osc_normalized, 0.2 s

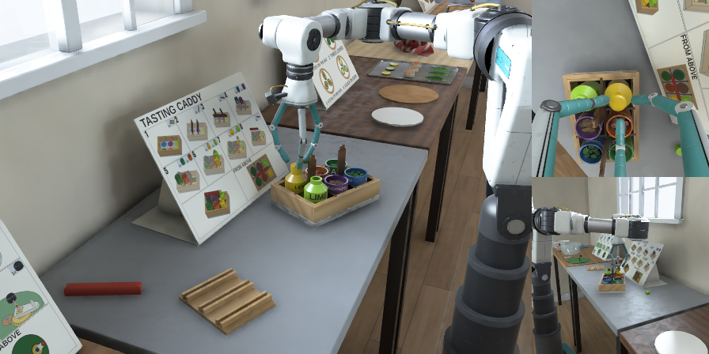R 447 -175 120, 0 -1 -100, 27 -96 1, 39, tips 0 -26 199, 22 13 200, -22 13 199. Base. Camera 321 1087 693, 14 -89 -44, -99 -16 0

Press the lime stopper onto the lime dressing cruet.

[0.002, -0.186, 0.039, 0.000, 0.000, 0.000, 0.50, 0.000, -0.018, 0.000, 0.020, 0.008, 0.001, -0.010, 0.005, -0.001, 0.000, 0.000, 0.000]
